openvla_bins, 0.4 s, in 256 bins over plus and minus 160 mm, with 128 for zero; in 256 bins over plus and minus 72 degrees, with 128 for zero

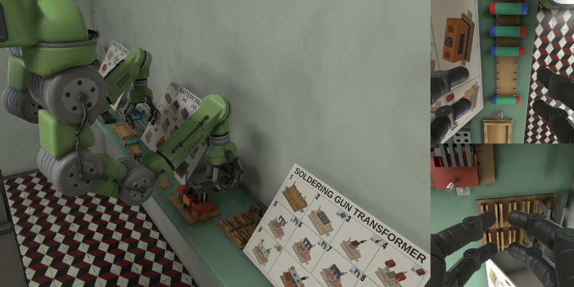R 34 127 1151, 12 88 45, 85 -33 41, 10, tips 18 -13 147, 18 13 147, -18 13 146, -18 -13 147. L -293 -85 1480, -6 88 47, -86 20 -48, 66, tips 18 41 146, 18 -41 146, -18 -41 146, -18 41 147. Base. Camera 787, 6 -88 -47

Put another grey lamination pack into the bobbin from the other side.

190 159 100 125 136 116 20 128 128 128 128 128 128 128 128 128 128 128 128 128 128 128 128 128 128 134 128 128 128 128 128 128 128 128 128 128 128 128 128 128 128
